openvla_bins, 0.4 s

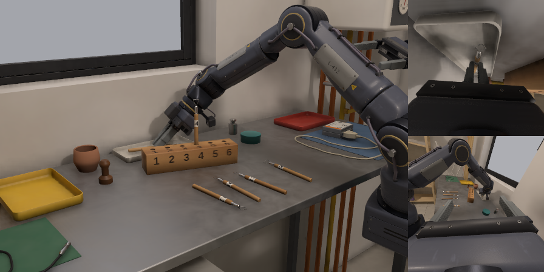R 451 -218 1163, -96 15 -25, -29 -56 77, 110. L -127 22 1188, -66 75 3, 39 38 -84, 8. Camera 397, 0 -95 -30

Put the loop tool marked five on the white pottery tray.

128 128 128 128 128 128 255 128 128 128 128 128 128 51
